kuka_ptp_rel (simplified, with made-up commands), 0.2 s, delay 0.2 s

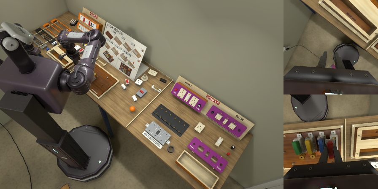R joints 97 2 -111 84 -70 9 23, 456 45 106, 0 0 -100, 51 86 0, 17. L joints 108 70 -120 111 -76 1 -50, 420 346 130, 0 0 -100, 0 -100 0, 24. Torso joints 808. Base. Camera -430 -647 1270, 52 10 -85, 20 -98 0

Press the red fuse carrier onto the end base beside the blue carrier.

R: PTP_REL {A1 -0.11, A2 -0.26, A3 -0.05, A4 -0.26, A5 0.01, A6 -0.02, A7 0.02}
R: GRIP(0.0)
L: PTP_REL {A1 0.01, A2 0.13, A3 -0.02, A4 -0.04, A5 0.02, A6 0.01, A7 -0.16}
